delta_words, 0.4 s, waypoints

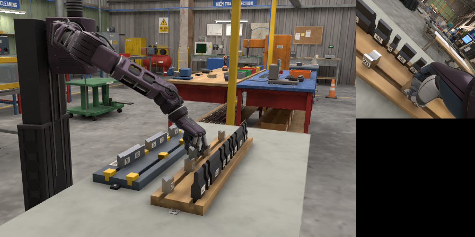R 57 333 999, -1 100 0, 92 1 -38, 21, tips 12 22 104, 21 55 105, 5 55 105, -8 34 48, -18 33 44. Base. Camera 404, 0 22 98, 100 -2 0

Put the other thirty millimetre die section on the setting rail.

R left 39 up 25 away 11 tipaway 0 close 15t502522493i498487495m499491496r500500500l501500500 B500500500
